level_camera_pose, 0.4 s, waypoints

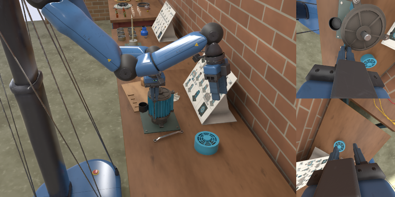R 252 540 848, 20 97 -17, -64 0 -77, 46. L 15 711 1094, 0 100 0, 99 0 15, 8. Base. Camera 906, -1 55 84, 100 2 0
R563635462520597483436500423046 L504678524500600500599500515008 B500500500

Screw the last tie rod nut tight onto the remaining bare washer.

L504678524500600500574500433006
